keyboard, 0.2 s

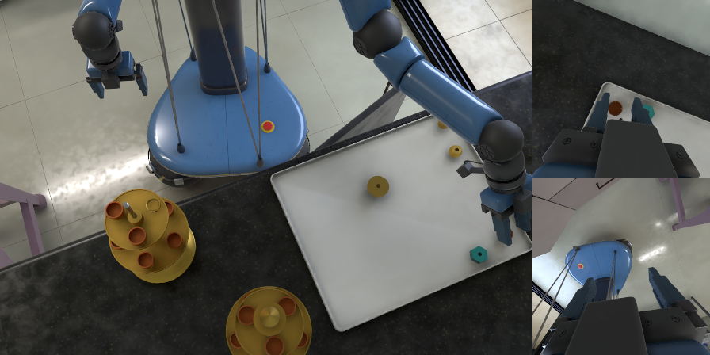R -343 1062 646, 0 100 0, -100 0 -8, 94. L 501 996 278, 36 77 -53, -83 -1 -56, 41. Base. Camera 1062, 0 93 37, 100 0 0

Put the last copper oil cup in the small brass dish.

L> d4 f8 w3
